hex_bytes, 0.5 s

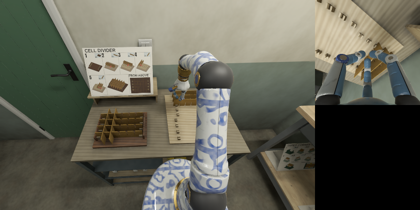R 144 585 579, 0 100 0, -14 0 99, 12, tips 0 -14 147, 12 7 147, -12 7 146. Base. Head -3 49. Camera 741, 0 75 66, 100 0 0

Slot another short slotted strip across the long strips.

3E7A2A8C57FC7F48FDEA0800800800800800800800800800800800800800800
